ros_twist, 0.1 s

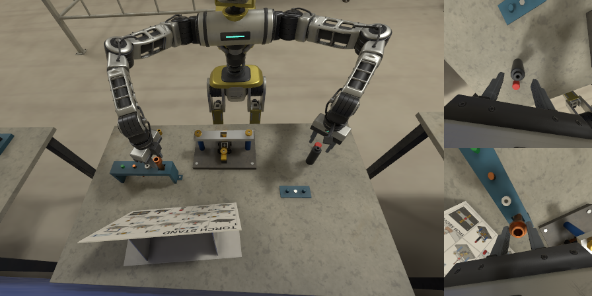R 557 -296 159, 0 0 -100, -96 27 0, 35. L 474 324 138, 0 0 -100, -65 -76 0, 57. Base. Camera 915 9 800, -54 -8 -84, -4 100 -7

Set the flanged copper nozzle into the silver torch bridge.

right_twist: {linear: {x: -0.005, y: 0.008, z: 0.265}, angular: {x: 0.01, y: 0.01, z: 0.04}}
right_gripper: {position: 0.000}
left_twist: {linear: {x: 0.000, y: 0.000, z: 0.000}, angular: {x: 0.00, y: 0.00, z: 0.00}}
left_gripper: {position: 0.057}
cmd_vel: {linear: {x: 0.000, y: 0.000}, angular: {z: 0.00}}
